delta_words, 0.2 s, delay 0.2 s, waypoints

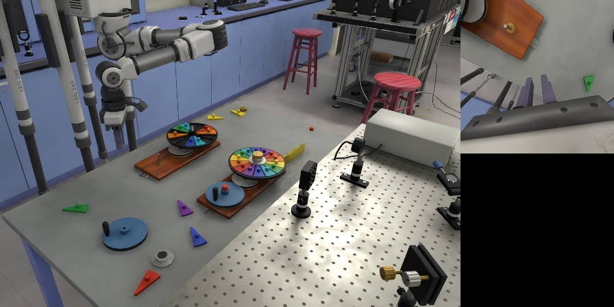R -333 569 986, 0 100 0, 11 0 -99, 17. Base. Camera 693, 1 52 85, 100 -2 0

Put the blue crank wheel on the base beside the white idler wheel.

R right 0 tipaway 0 B486426500
